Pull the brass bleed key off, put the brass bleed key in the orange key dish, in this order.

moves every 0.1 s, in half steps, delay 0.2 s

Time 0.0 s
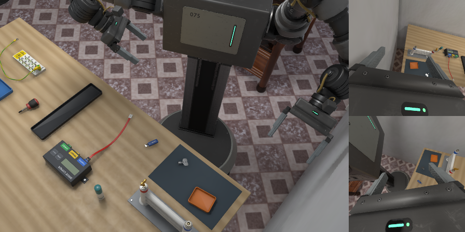C557 R481706452577562483485492401110e388682515 L586703361447560440425500566110e588620430

hold
R501508486501502502500
R499520463502506503500
R500536434505512504500
R499552409505516504492
R500562395506518506500
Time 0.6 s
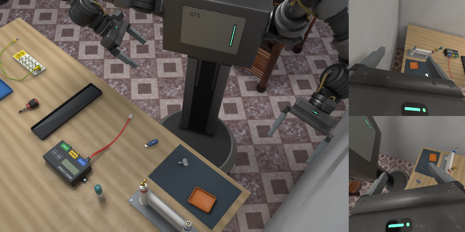C557 R481709447576563482483492402110e388680512 L586703361447560440425500566110e588620430

R499564391505518509490e517478408
R500564392505520509500e521480408
R500564392504520507490e525488410
R500564395504520507500
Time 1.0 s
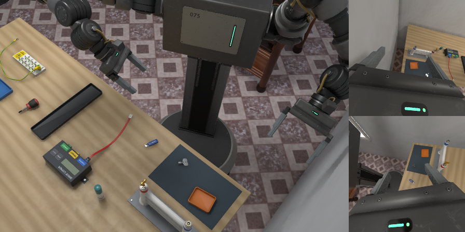C557 R481721427570567477472496404092e390677496 L586703361447560440425500566110e588620430

R499566393504520507490
R500568395505520509500
R501570397507520508490
R504570397507520508500
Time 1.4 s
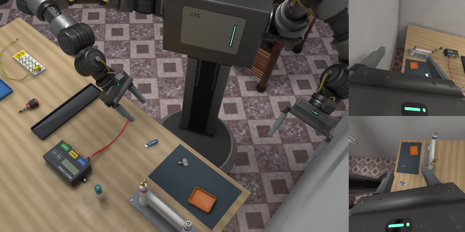C557 R481734406564571471460498408072e396676477 L586703361447560440425500566110e588620430

R504572397504520507490e547518416
R506574401504520507500
R507576403504520507500
R508576413504520507500
